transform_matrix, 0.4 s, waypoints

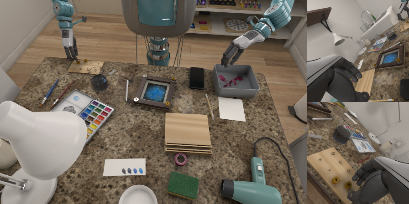R 354 -408 51, 0 0 -100, 99 13 0, 24, tips 15 27 124, 24 67 125, 6 66 125. L 473 325 186, 22 -26 -94, -61 71 -34, 36, tips 14 -21 124, 21 -72 126, 4 -72 125. Base. Camera 1071 98 672, -60 -8 -80, -12 99 0
right matrix: -0.131 0.991 0.000 0.354 0.991 0.131 0.003 -0.408 0.003 0.000 -1.000 0.051; gripper: 0.024; thumb: 0.015 0.027 0.124; index: 0.024 0.067 0.125; middle: 0.006 0.066 0.125
left matrix: -0.760 -0.613 0.218 0.473 -0.650 0.713 -0.261 0.325 0.004 -0.340 -0.940 0.186; gripper: 0.036; thumb: 0.014 -0.021 0.124; index: 0.021 -0.072 0.126; middle: 0.004 -0.072 0.125
base: 0.000 0.000 0.000

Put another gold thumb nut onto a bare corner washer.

right matrix: -0.138 0.990 0.006 0.365 0.990 0.138 -0.005 -0.399 -0.006 0.005 -1.000 0.026; gripper: 0.025; middle: 0.006 0.067 0.125
left matrix: -0.760 -0.613 0.218 0.472 -0.650 0.713 -0.261 0.325 0.004 -0.340 -0.940 0.186; thumb: 0.015 -0.021 0.124
